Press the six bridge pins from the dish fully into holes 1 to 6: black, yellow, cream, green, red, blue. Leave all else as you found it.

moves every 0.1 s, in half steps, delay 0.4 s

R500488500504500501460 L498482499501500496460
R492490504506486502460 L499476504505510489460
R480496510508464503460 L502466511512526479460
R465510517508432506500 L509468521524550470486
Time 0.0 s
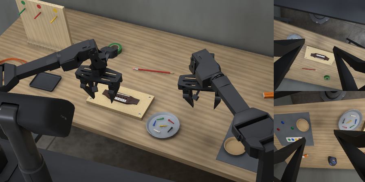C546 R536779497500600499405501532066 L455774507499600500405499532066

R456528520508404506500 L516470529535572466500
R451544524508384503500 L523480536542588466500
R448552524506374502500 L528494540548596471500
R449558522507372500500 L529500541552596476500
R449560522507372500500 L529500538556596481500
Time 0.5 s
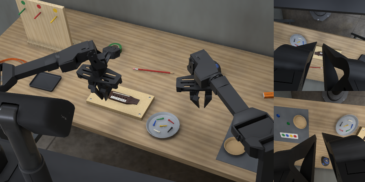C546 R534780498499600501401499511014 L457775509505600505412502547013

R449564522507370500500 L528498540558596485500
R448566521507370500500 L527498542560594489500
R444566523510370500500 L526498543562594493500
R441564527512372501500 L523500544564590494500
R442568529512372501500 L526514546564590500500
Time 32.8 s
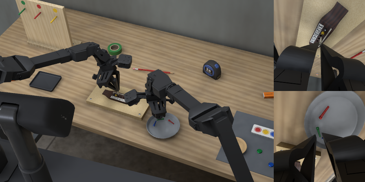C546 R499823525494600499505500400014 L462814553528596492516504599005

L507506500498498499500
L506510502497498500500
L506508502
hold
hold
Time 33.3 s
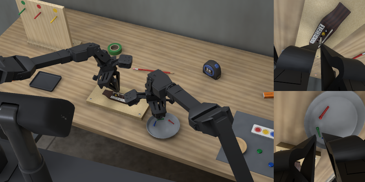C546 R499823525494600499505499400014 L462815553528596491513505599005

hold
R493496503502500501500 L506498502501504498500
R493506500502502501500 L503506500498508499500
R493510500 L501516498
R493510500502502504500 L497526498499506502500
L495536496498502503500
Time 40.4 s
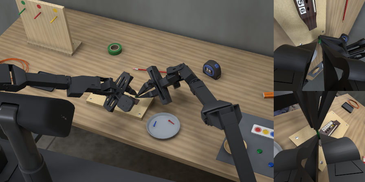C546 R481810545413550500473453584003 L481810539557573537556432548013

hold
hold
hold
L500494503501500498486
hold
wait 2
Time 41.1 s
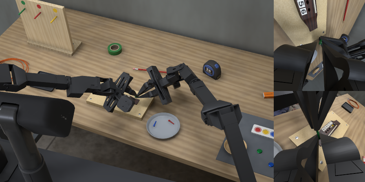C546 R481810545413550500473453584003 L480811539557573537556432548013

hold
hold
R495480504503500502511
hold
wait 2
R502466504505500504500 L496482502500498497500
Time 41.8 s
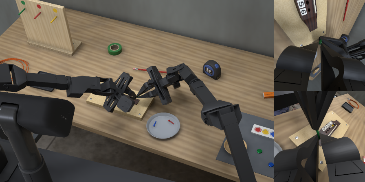C546 R481810545413550500473453584003 L480811540557573537556432548005

R512442504509500504500 L490458503497494493500
R532430496498508496500 L483452507488484496500
R560430482479522482500 L477458518473468500500
R577430465457540464500 L477458528460456503500
R581440450443556449500 L479454532453450503500
R576456439436572439500 L478462534448452504500
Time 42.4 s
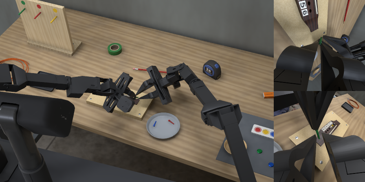C546 R482810545413550500473454584014 L480812539556574537556433549005

R570468434439582431500 L477476532444456506500
R564474433447590430500 L474488533441458507500
R561482433458596428500 L473492534438460507500
R557488438472596430500 L473498534439464505500
R552494446484590434500 L471504536445470504500
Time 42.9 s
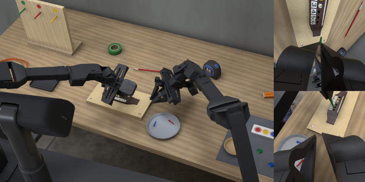C546 R496811537432574499497498600014 L474809544542586528541454579005

R544508453491572444500 L475508531458476504500
R538528458493550455500 L483510527473484503500
R529530467495530469500 L492506519
R517514480497514483500
R507502490
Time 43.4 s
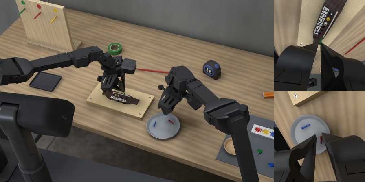C546 R508818524477597501562514577014 L468811549531595501521492597005

hold
hold
hold
L504488505493500500500
L502488504489500502500
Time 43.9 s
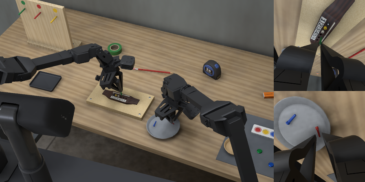C546 R512824519494600499577505564014 L465814552529595494516501599005

L502488504488500503500
L502488504
hold
hold
L505484504
L505484504501498496500
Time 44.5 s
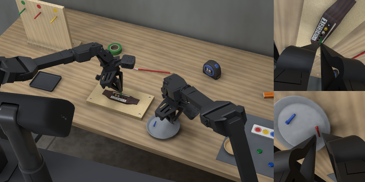C546 R512824519494600499577505564014 L465814552527596490516506598005

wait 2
L505482504504502495500
hold
L505488504504504495500
L505498504501502498500
L504508501
L503516500499500502500
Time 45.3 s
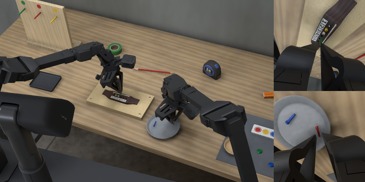C546 R512824519494600499577505564014 L465814552526596488517508598005

L503512500
hold
hold
hold
R499494502 L503502500501498498500
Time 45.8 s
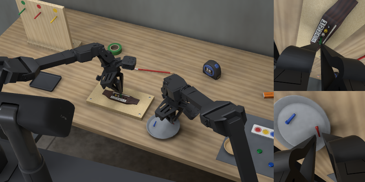C546 R512824519494600499577505564014 L465816552525596487518508598005

R498498503502500501500 L501508498502496497500
R496502505 L500518497501496498500
R495504504 L495524496500498500500
L495528496498500503500
L491538496
L489546495497500508500
L486552492
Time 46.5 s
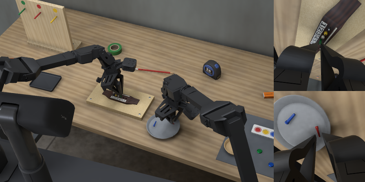C546 R512824519494600499577505564014 L465818552525596488516508598005

L486544492496500509500
L487538493497500508500
L496514499498500503500
L503488502501500498500
L505482504502500497500
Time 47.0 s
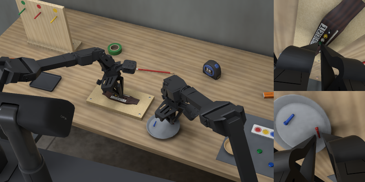C546 R512825519494600499577505564014 L465821552526596488516508598006

hold
hold
R496494502502500504486 L504482505502500497510
L504482505502500497508
R496494502
hold
L505482506
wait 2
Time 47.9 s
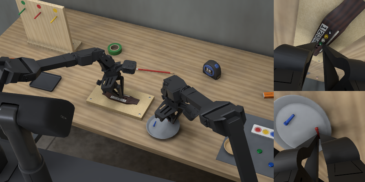C546 R512825519494600499577506564003 L465821551526596488516508598013

R495462506508500503500 L505454506505500494500
R491436513510496510500 L508430506510500490500
R478434526510474524500 L511418498519504487500
R463434545511448543500 L517410490533512485500
R449436564520424564500 L529408474550522482500
R438444571528410574500 L536414464563532481500
R432460577540406581500 L542418459572540478500
R429462582552408582500 L547420460576544476500
R426464582566414583500 L547422460576550474500
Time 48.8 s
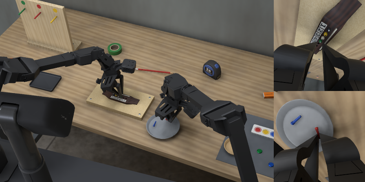C546 R509822521485599498568512573003 L465818551527596492517503598013

R425462584577422581500 L547426460572554473500
R428462576579436575500 L545430461563552474500
R432458567575450564500 L542438466555548476500
R438456551561464549500 L537462473540540482500
R447456536545478533500 L531484481528530488500
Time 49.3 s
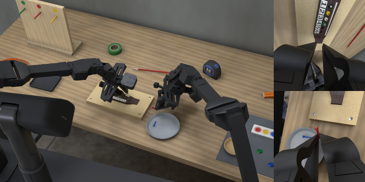C546 R497816533440580496502506600003 L471812545537590524539462584013

R462460522528486520500 L521488488
R474468508 L512488494509510494500
hold
L504492498
hold
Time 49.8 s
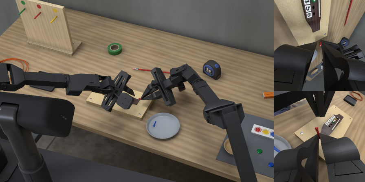C546 R485812544415552500474457587003 L478810539554576537555435553013

hold
L510492507501500496500
L514492515
L517494517
L520490517502500494500
hold
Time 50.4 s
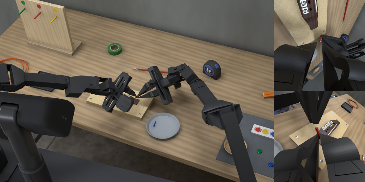C546 R482811545413550500473452584003 L479809538556574537556433549013

hold
hold
hold
L509482504502500494486
hold
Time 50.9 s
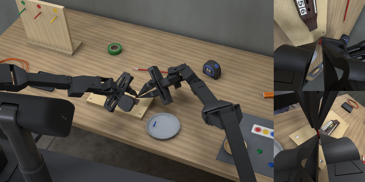C546 R482811545413550500473452584003 L481811540556574537556433549013

hold
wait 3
R493480503505500504511
hold
hold
R494480501503500502500
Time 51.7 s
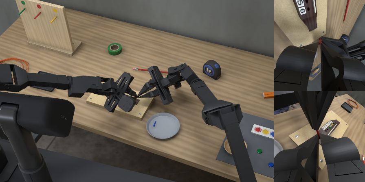C546 R482810545413549500473452584003 L481811540557574537556433549006

R502466501505500504500 L504468505499496494500
R512438501508500503500 L499444504496492492500
R528424488512496494500 L489440512484478495500
R544422470517490473500 L480454520466462503500
R552424449529480450500 L474460528450448508500
R548440434537468428500 L472466532439442510500
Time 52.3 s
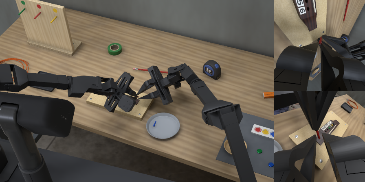C546 R482810545413549500473452584014 L481811540557574537556433549006

R538462424543456413500 L469478532430442511500
R529482420544450406500 L469488532425446512500
R524494423542450407500 L468492534423452511500
R517500433537452415500 L468500534429460510500
R512512447528460431500 L472506532443470508500
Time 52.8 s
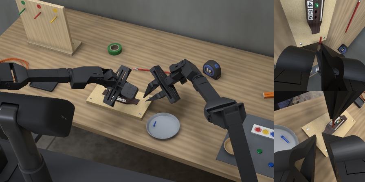C546 R490809539426568497456455578014 L477809543544585531545450574006

R509530457515468449500 L478514526462480505500
R507532470506480467500 L486510519479488502500
R505520484 L495502514
R503512492500496490500
L504488505
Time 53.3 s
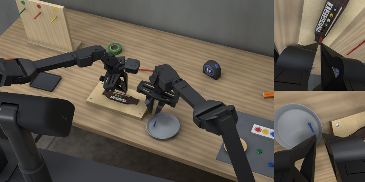C546 R495818525479598498415483550014 L470811548529596498520496598006

hold
hold
hold
L506488505504506495500
L506492505506512495500
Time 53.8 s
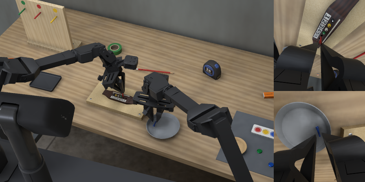C546 R496823522494600499410495542014 L467814550527596490515506599006

L506496505
L506502505504506498500
L503510502500502500500
L501514498499502502500
L501508498
L503502500
